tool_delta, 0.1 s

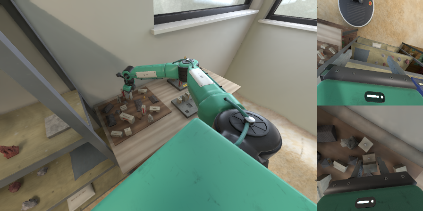R -237 574 629, -23 97 7, 26 0 97, 44. L -382 258 -66, 0 100 0, -75 0 -66, 110. Base. Head -41 48. Camera 1479, 0 75 67, 100 0 0

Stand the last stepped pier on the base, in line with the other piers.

R500501500500500500460 L500500500
